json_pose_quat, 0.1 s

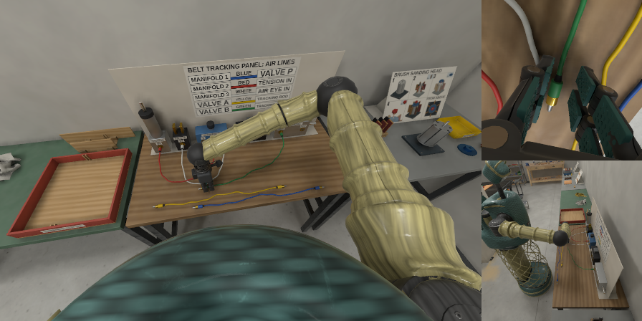R 554 130 32, 0 0 -100, -98 -20 0, 29. Base. Head -3 53. Camera 124 -4 784, 60 -3 -80, -5 -100 0
{"arm": {"position": [0.554, 0.130, 0.032], "rotation": [0.002, -0.774, 0.633, -0.001], "gripper": 0.029}, "base": [0.000, 0.000, 0.000], "head": [-0.049, 0.924]}

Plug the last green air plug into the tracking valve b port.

{"arm": {"position": [0.554, 0.129, 0.017], "rotation": [0.004, -0.779, 0.627, -0.003], "gripper": 0.023}}
